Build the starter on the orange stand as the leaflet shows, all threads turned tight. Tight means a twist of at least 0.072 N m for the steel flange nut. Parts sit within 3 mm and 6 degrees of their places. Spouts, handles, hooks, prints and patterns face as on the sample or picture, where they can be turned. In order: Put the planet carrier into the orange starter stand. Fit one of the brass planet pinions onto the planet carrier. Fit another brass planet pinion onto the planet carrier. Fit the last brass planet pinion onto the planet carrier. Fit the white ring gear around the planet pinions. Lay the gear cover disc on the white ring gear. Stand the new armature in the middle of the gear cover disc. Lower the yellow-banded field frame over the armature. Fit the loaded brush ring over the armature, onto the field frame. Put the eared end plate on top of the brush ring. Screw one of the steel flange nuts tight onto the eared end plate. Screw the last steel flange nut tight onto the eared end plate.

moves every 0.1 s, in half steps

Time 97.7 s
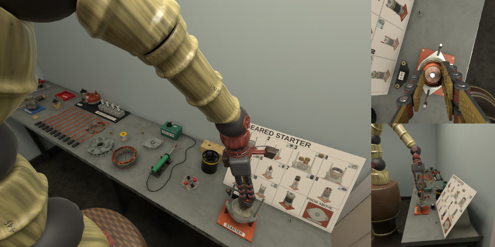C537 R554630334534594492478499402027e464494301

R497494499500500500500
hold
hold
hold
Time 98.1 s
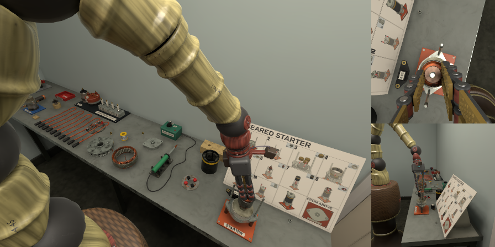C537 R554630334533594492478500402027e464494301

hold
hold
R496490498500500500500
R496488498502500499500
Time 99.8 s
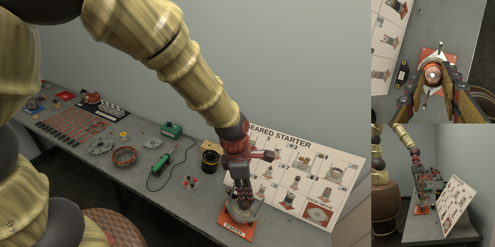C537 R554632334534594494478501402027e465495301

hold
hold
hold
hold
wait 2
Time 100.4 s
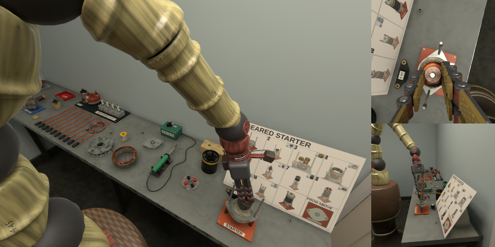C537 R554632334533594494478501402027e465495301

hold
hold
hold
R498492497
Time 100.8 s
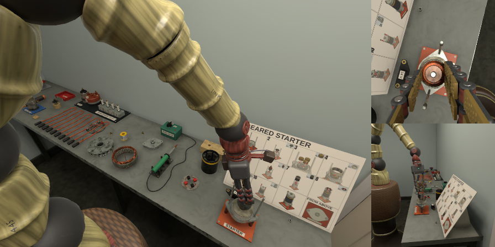C537 R554632334533594494478501402037e465495301

R498478497
R499462498
R498442501
R498430504500500500505
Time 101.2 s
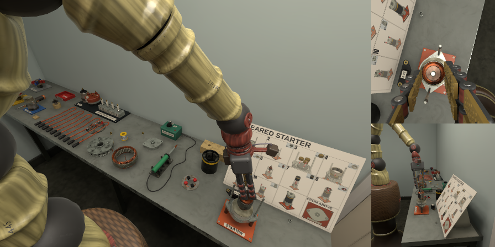C537 R554626334533594494478501402037e461493299

R491422523506494501500
R484428546511486502515
R474462571517480504500
R470500590520474506525
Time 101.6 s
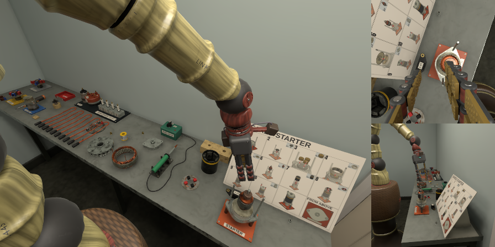C537 R550614344531595505488509401042e454490296

R467528600519472507500
R467534604518472505526
R463536605511472502500
R462536603506472498519
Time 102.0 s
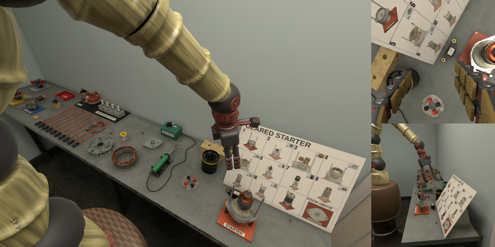C537 R544621366526595519507518402073e458491301

R461538606498474497500
R463540605494474494514
R464542604487476491500
R466548595484478489511
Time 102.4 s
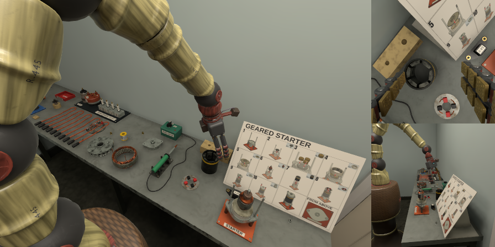C537 R537629386528595517524510403092e463496313

R471562578484484489500
R478574555487488491500
R487568528494494494500
R494548509499496498500
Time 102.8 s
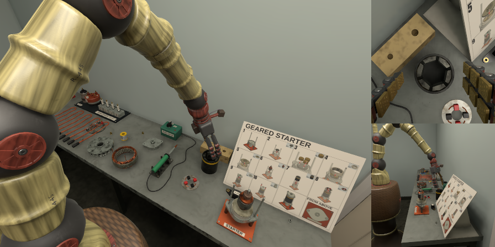C537 R533643397532594510530500405095e467503328

R499522498
R500506496500500500500
hold
hold
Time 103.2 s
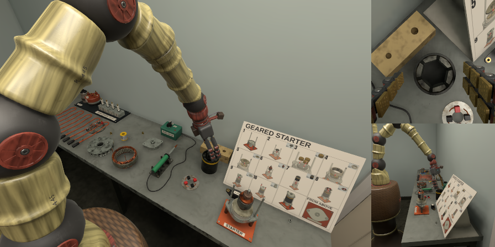C537 R533645397532594510531500405095e468505329

R501498497
R501498497
hold
R501498494
hold
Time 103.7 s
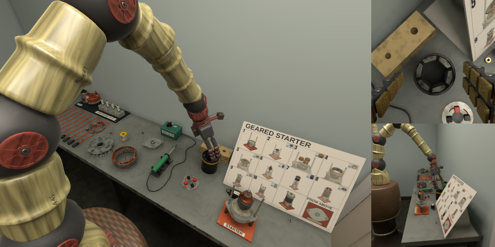C537 R533645396532594510531500405095e468505329

hold
R501496497
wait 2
R501516497
R501532497
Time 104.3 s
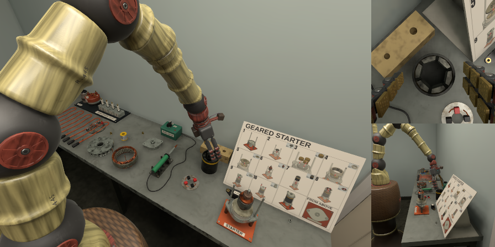C537 R533647396532594510531500405095e468505330

R500546496
R501544497
R499540498
R499532498
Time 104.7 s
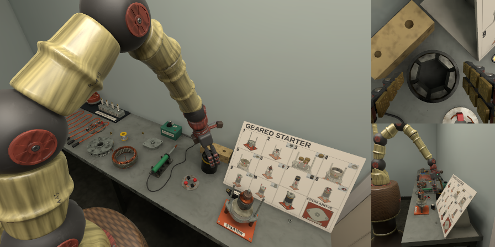C537 R533656396532594510531500405095e472510334

R499518498
hold
hold
R500496496500500500474
hold
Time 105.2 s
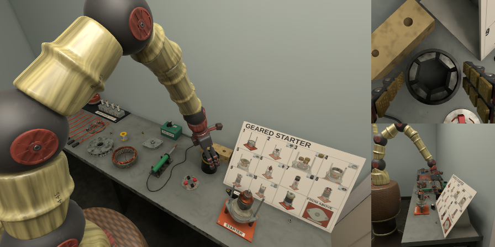C537 R533658396532594510531500405095e472512335

hold
hold
hold
hold
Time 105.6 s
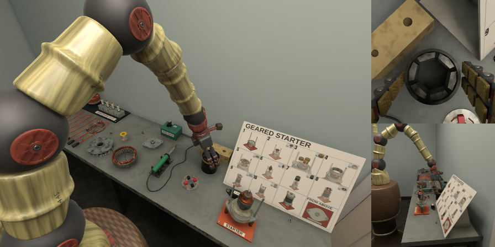C537 R533658396532594510531500405092e472512335

hold
hold
hold
hold
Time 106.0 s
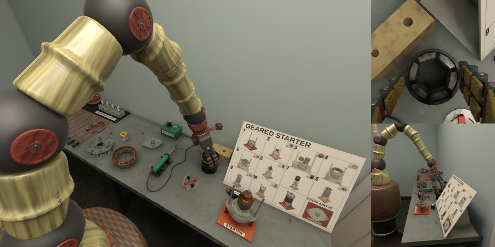C537 R533658396532594510531500405081e472512335

hold
hold
R501480497
R501458497503500501500
R503422498506500501500
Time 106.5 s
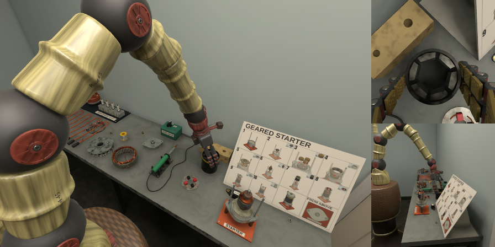C537 R533655396531594511531501405081e472510334

R505394492509502503500
R508374478515508509500
R511374465522514512500
R520380449524522511500
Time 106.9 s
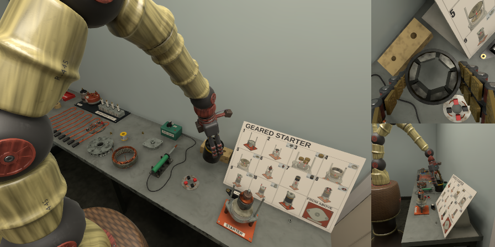C537 R535632391525595520524514404081e466498320

R524392437521528510500
R528406429514534507500
R528420425509538506500
R529434422506538506500
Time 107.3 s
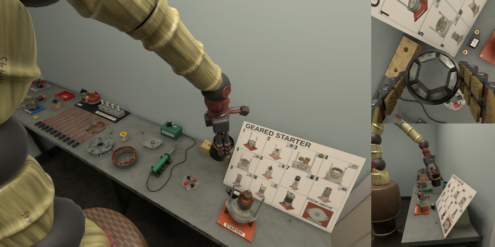C537 R540616377525594523500524403081e459492306

R529442422506538506500
R527446421506540506500
R527448421505540504500
R526450422500540504500
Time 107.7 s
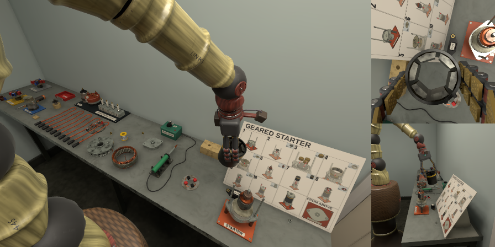C537 R546608361526595519473526407081e454489298

R525452427497538502500
R523456433489536502500
R522460438484534501500
R520466442481532500500
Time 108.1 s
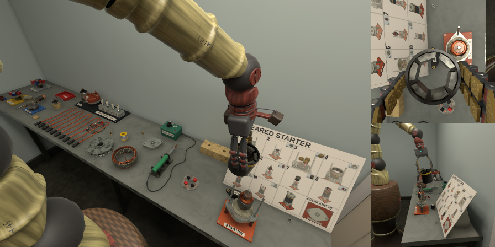C537 R550601347527596504450518415081e452488295

R519474445480532499500
R517490444478530500500
R516508447478528500500
R514544458478524500500
